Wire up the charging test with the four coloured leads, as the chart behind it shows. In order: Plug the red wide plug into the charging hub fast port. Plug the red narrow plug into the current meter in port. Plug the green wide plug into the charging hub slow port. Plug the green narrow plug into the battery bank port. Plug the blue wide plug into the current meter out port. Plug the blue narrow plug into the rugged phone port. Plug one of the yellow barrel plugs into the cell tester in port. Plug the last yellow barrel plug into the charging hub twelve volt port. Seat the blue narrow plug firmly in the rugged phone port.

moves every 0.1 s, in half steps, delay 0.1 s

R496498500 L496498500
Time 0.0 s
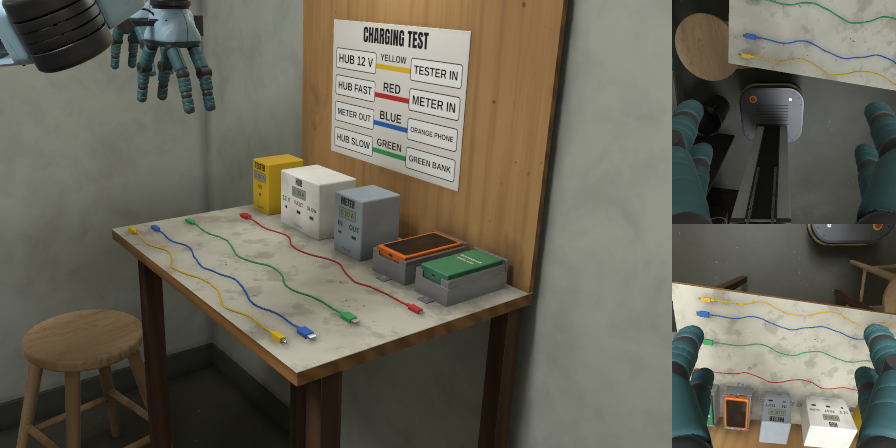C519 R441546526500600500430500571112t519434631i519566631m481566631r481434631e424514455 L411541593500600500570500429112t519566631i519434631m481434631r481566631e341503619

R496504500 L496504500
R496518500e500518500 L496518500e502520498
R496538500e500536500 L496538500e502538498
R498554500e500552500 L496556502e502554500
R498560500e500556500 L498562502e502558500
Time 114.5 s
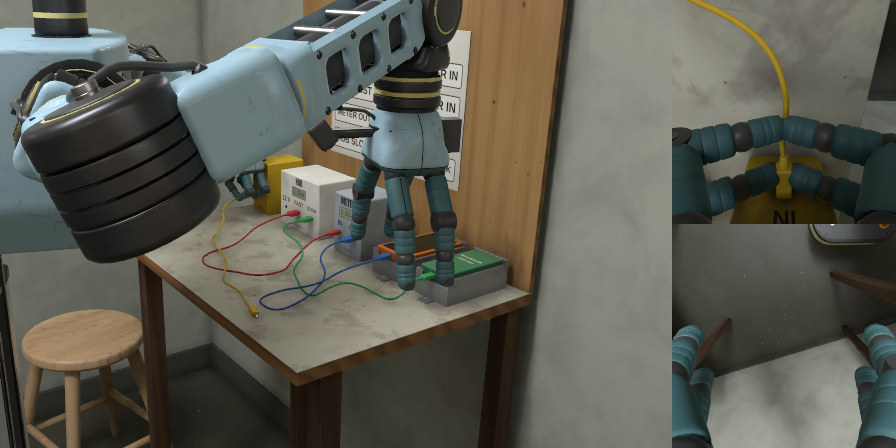C519 R518562406500600500471500596112t519434631i519566631m481566631r481434631e471529351 L453625649498600498441500581000t519505607i519494607m481490606r481510606e408544595

L491476489t500513502i500487502m500492503r500508503
L481456470500504502500t500513502i500486503m500491503r500508503
L475436441500512500500t500507501i500491502r500507502
L477434407500524500500i500496501m500497501r500503501
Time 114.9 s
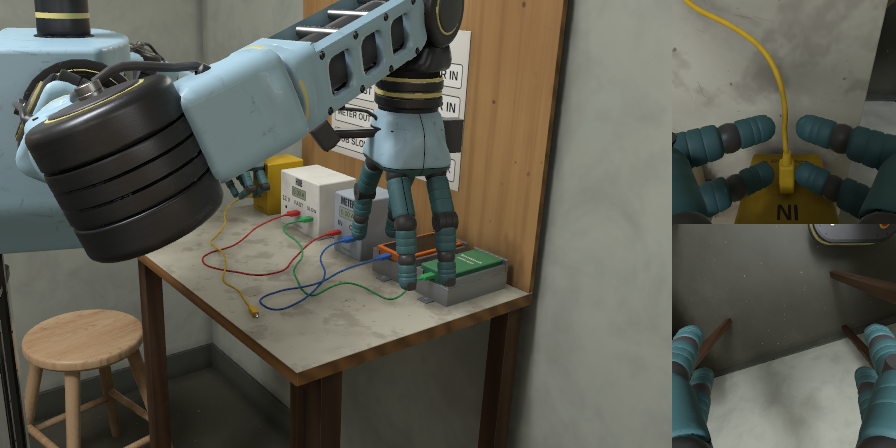C519 R519562407499600500471500596112t519434631i519566631m481566631r481434631e471530351 L453622647498600498441500581016t519517609i519485608m481484608r481517609e404543595

L491448372500536500500r500500499
L507470350500548502500t500499500i500501500r500499500e428484482
Re504502500 L519488337498558502500e448494484
L525498332498566502500r500499500
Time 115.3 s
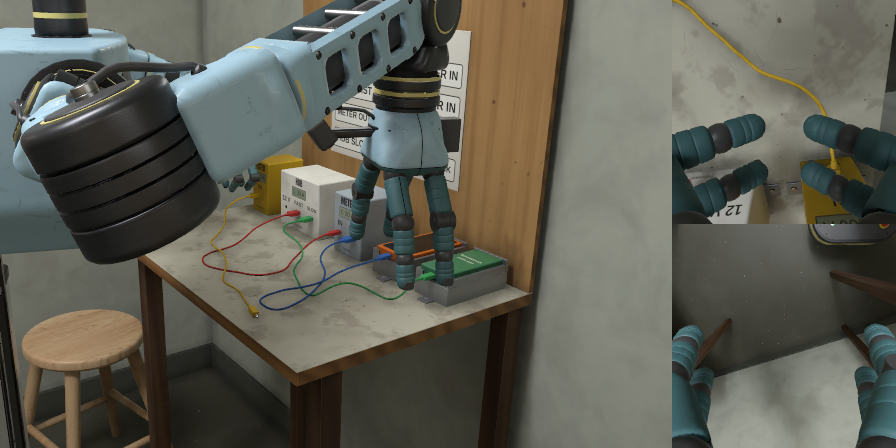C519 R518561406500600500471500596112t519434631i519566631m481566631r481434631e471530351 L450613630498600500456499590022t519519609i519481609m481481609r481519609e388538592

L528502330498572502500
L527504332498576502500
L525504334498578502500
L525504336498580502500
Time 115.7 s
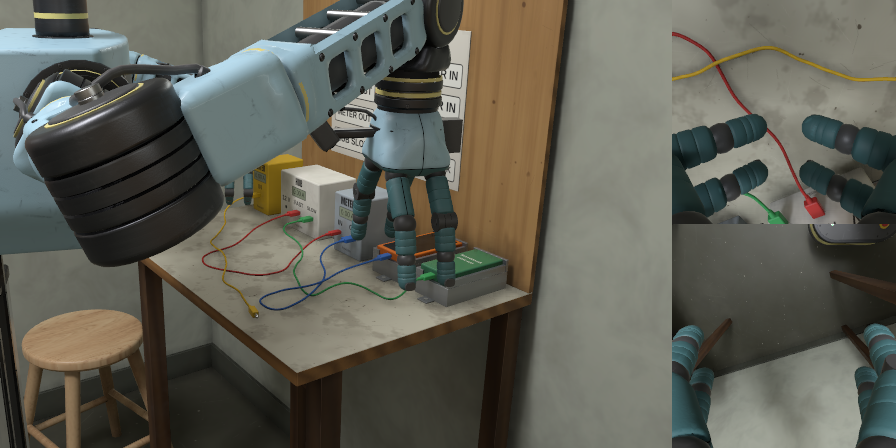C519 R518562406500600500471500596112t519434631i519566631m481566631r481434631e471530351 L455613603496600502493498600020t519518609i519482609m481481609r481519609e384537591

L527504338498580502500
L527504338496580502500
L527504338496580500500
L527504336498578500500
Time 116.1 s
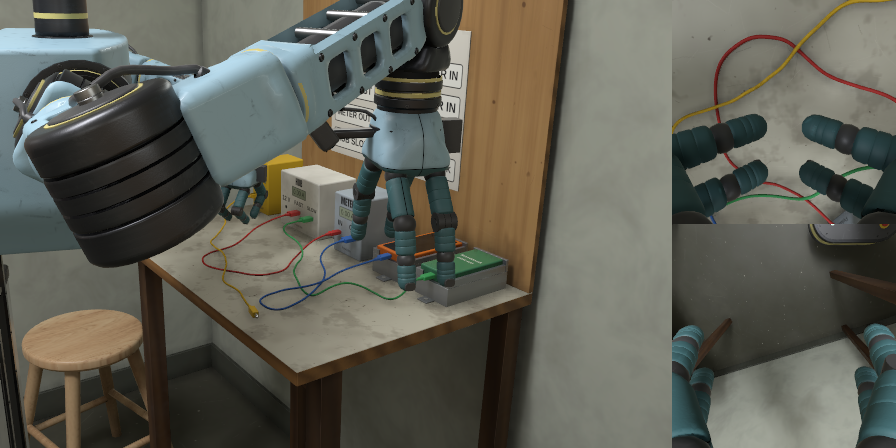C519 R518562406500600500471500596112t519434631i519566631m481566631r481434631e471530351 L460614576496600503537498593020t519518609i519482609m481481609r481519609e390538593

L527504334498576500500e624526510
L527506332498572502500e647530501
L527506332498568502500e665530485
L525516340498560502500e667536467
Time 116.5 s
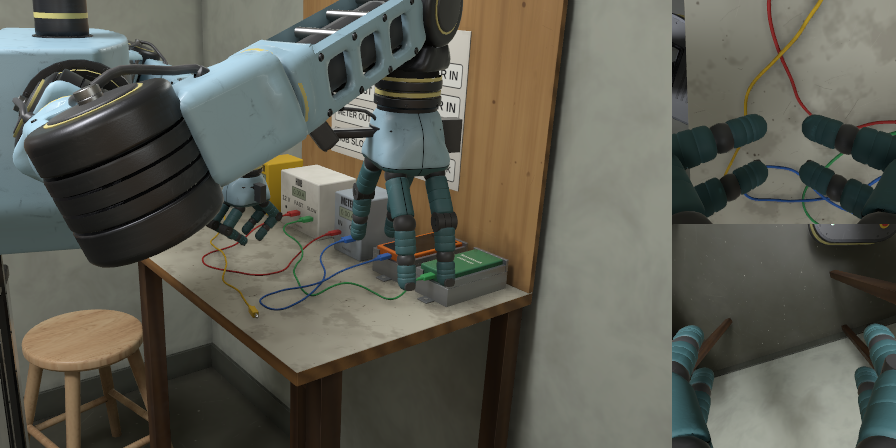C519 R518562406500600500471500596112t519434631i519566631m481566631r481434631e471530351 L465615550497600504572499569020t519518609i519482609m481481609r481519609e409543595

L521532355498550500500e655540451
L515546387498536500500
L508552428498524500500
L502544464
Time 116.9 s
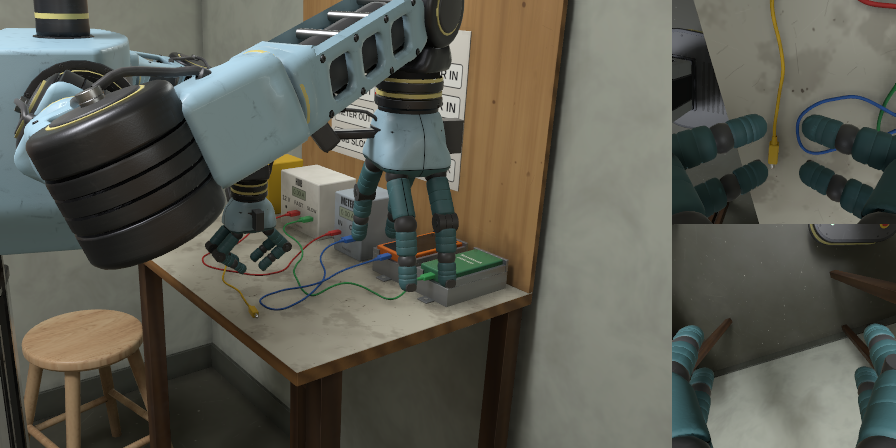C519 R519562406500600500471500596112t519434631i519566631m481566631r481434631e471530351 L469619526498600505590500544020t519518609i519482609m481481609r481519609e434549589

hold
L498512498
L498504500
hold
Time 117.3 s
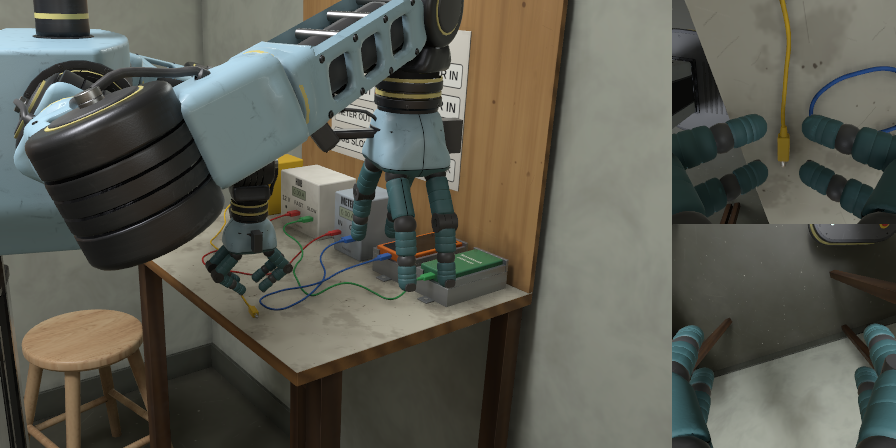C519 R518562406500600500471500596112t519434631i519566631m481566631r481434631e471530351 L469625521498600505592500539020t519518609i519482609m481481609r481519609e439552586

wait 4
L498500502
hold
hold
L498514502500494498500t500499500i500502499m500502499r500498499
L496528500500488498500t500497498i500505497m500506497r500494497
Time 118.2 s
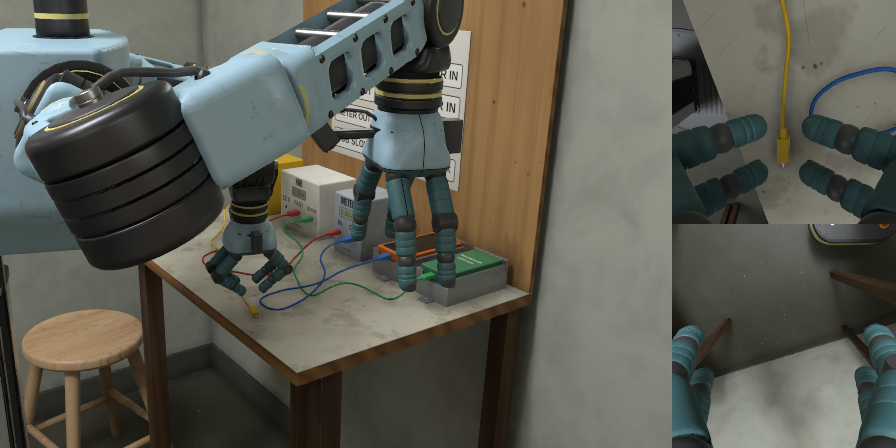C519 R519562406500600500471500596112t519434631i519566631m481566631r481434631e471530351 L469625521498600505592500539020t519518609i519482609m481481609r481519609e439552586

L496540500500488500500t500499500i500502499m500503499r500497499
L496544500500492500500t500496498i500505497m500506497r500495497
L498540502t500500501i500498501m500498501r500502501
L498532502i500498502
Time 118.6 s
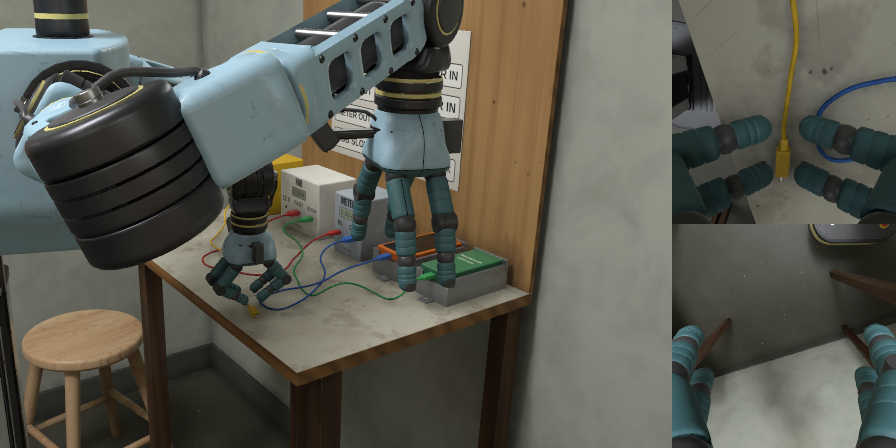C519 R518562406500600500471500596112t519434631i519566631m481566631r481434631e471530351 L469631521498600505590500545015t519516608i519485607m481485608r481515607e439555585

L498524500m500497502r500503502
L498516500t500496500i500504501m500504501r500496501
Lm500503502r500497502
L500512502t500495500m500503502
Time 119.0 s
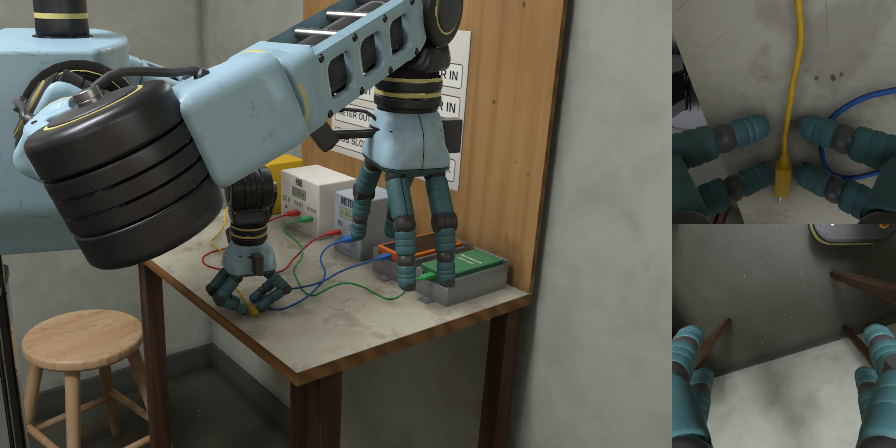C519 R518562406500600500471500596112t519434631i519566631m481566631r481434631e471530351 L469634521498600504589500545015t519516609i519484609m481485607r481515607e439557585

Lt500496501i500504501
Lt500496501i500504501m500498502r500503502
Lt500496501i500504501
Lt500496501i500504501
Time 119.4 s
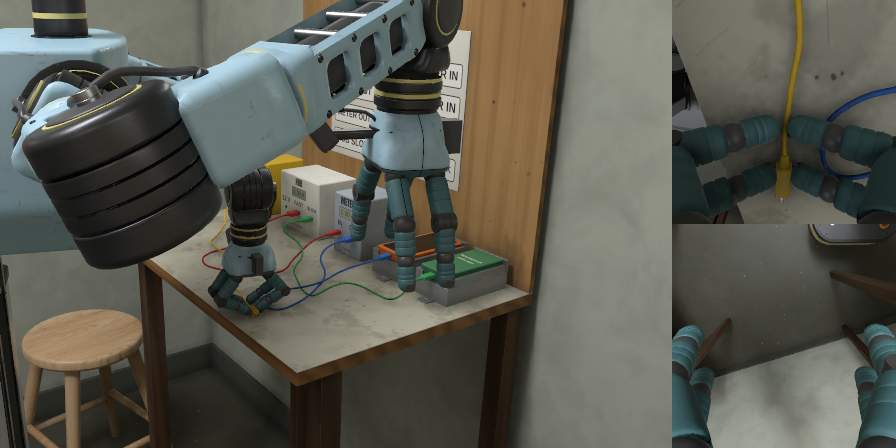C519 R518562406500600500471500596112t519434631i519566631m481566631r481434631e471530351 L469635521499600504589500545003t519509608i519490608m481488607r481512607e438557585

Lt500496501i500504501
Lt500496501i500504501
Lt500499501i500502501
Lt500496497i500507495m500506498r500494498
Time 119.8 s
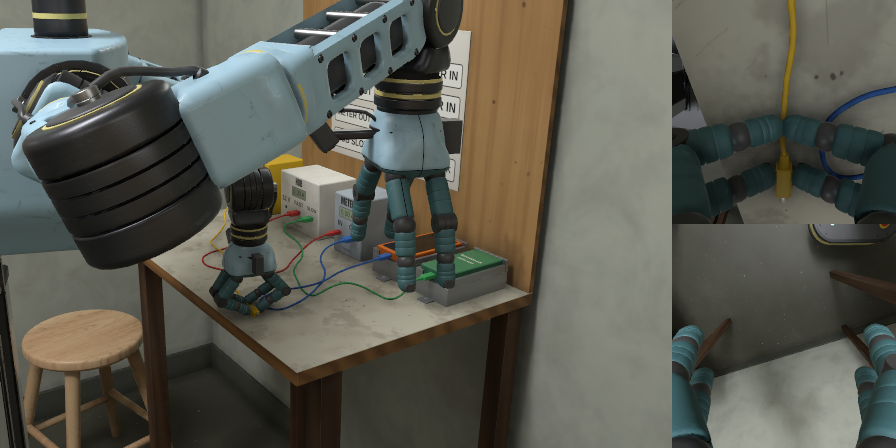C519 R518562406500600500471500596112t519434631i519566631m481566631r481434631e471530351 L469635521498600504589500545000t519506609i519492609m481487607r481513607e439557585

Lt500491492i500514488m500513492r500487492
L498508502t500488488i500519482m500518486r500482486
L496492502m500516487
L496470504500498500500t500489490i500517484m500515488r500484488
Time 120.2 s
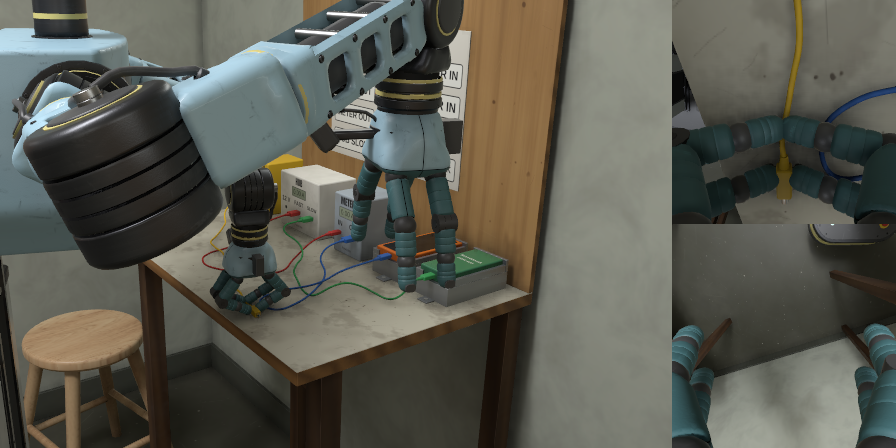C519 R519562406500600500471500596112t519434631i519566631m481566631r481434631e471530351 L469635521498600504589500545000t519505607i519494607m481490605r481511605e439557585

L494432513500492500500i500517485
L492402531500482500500
L486406573500464500500
L479428612500448500500m500516487
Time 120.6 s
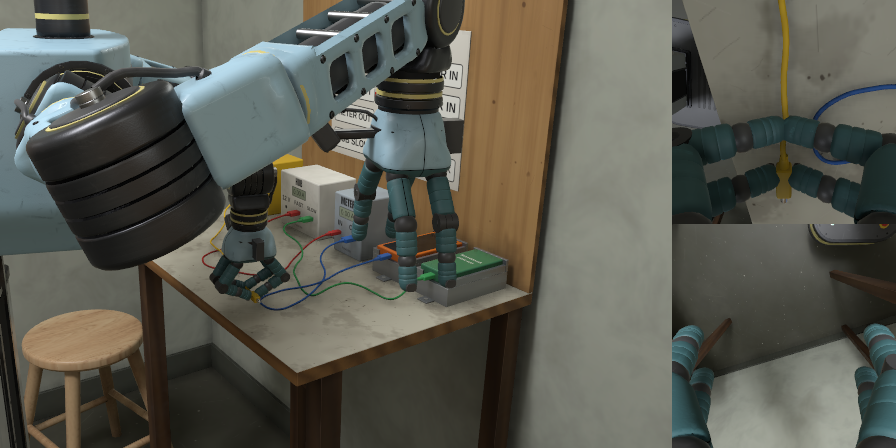C519 R519562406500600500471500596112t519434631i519566631m481566631r481434631e471530351 L469627523498600504588500548000t519505607i519495607m481490606r481510606e436553587

L474462642500434500500
L470486652500426498500
L470500652500422498500
L471504646500420498500
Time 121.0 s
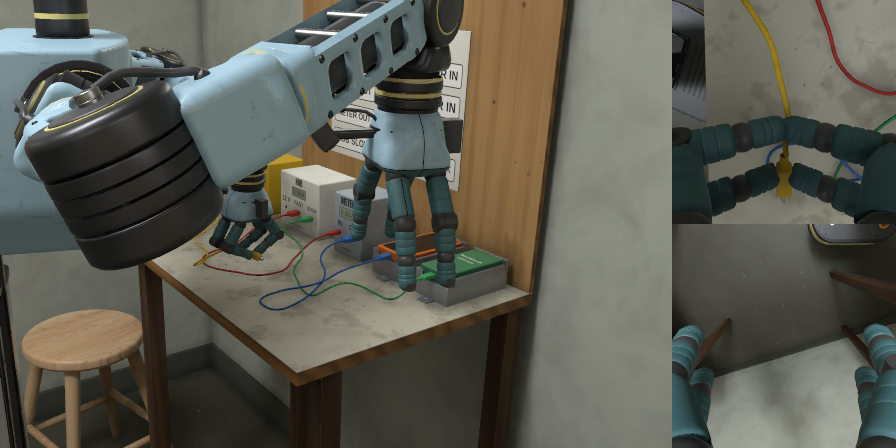C519 R518562406500600500471500596112t519434631i519566631m481566631r481434631e471530351 L465618543497600503567500574000t519505607i519495607m481490606r481510606e415545594

L474506640502420500500
L474508638502420500500
L474508636502420500500
L474506636500420498500
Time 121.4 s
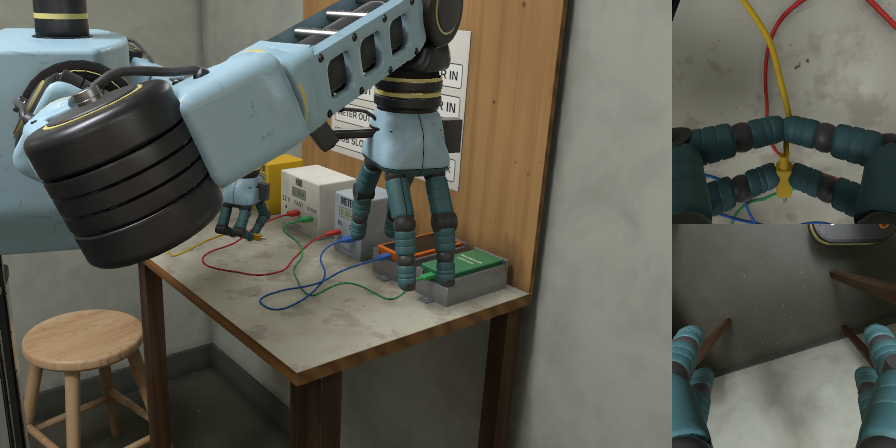C519 R518562406500600500471500596112t519434631i519566631m481566631r481434631e471530351 L461619566497600501528500596000t519505607i519495607m481490606r481510606e396541594

L472506640500422498500
L473506646500422498500
L480510653502422500500
L490512656502426500500
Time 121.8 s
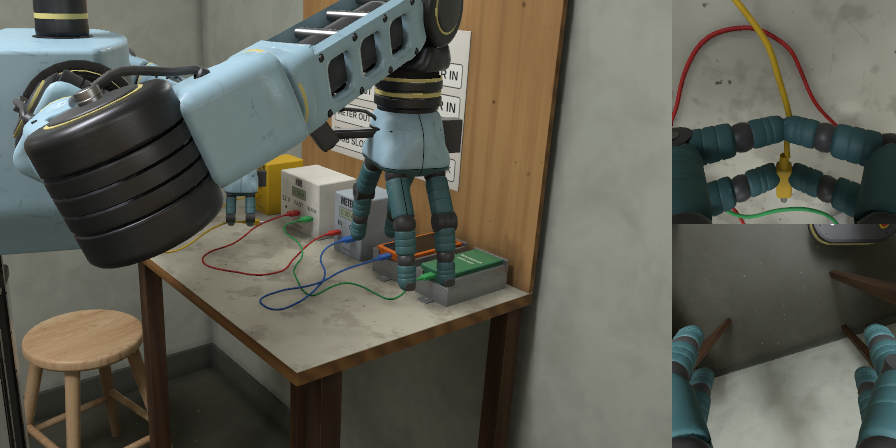C519 R518562406500600500471500596112t519434631i519566631m481566631r481434631e471530351 L457620589497600499483501599000t519505607i519495607m481490606r481510606e387538592

L517516647502436498500
L539516629502450498500
L552516595502468498500
L549512562
